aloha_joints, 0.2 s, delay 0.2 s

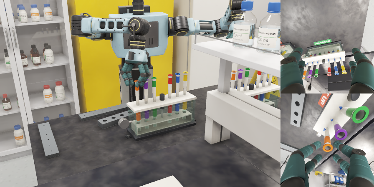R joints 105 21 -97 73 89 -90 1, 589 -116 243, 22 -14 -97, 63 78 3, 27, tips 18 -22 131, 19 22 131, -19 22 131, -19 -21 131. L joints 126 107 -93 121 93 -107 -75, 340 462 292, 26 0 -97, 0 100 0, 112, tips 19 66 131, 19 -66 131, -19 -66 131, -19 66 131. Torso joints 687. Base. Camera 1608 -273 615, -91 16 -38, 18 98 -3
[2.202, 1.873, -1.630, 2.116, 1.630, -1.875, -1.314, 1.00, 0.019, 0.066, 0.131, 0.019, -0.066, 0.131, -0.019, -0.066, 0.131, -0.019, 0.066, 0.131, 1.827, 0.364, -1.701, 1.278, 1.546, -1.579, 0.012, 0.25, 0.018, -0.022, 0.131, 0.019, 0.022, 0.131, -0.019, 0.022, 0.131, -0.019, -0.021, 0.131, 0.687, 0.000, 0.000, 0.000]

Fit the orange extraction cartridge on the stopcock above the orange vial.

[2.201, 1.874, -1.631, 2.117, 1.630, -1.874, -1.314, 1.00, 0.019, 0.066, 0.131, 0.019, -0.066, 0.131, -0.019, -0.066, 0.131, -0.019, 0.066, 0.131, 1.899, 0.380, -1.670, 1.282, 1.590, -1.651, -0.008, 0.25, 0.018, -0.021, 0.131, 0.019, 0.022, 0.131, -0.019, 0.022, 0.131, -0.019, -0.021, 0.131, 0.687, 0.000, 0.000, 0.000]
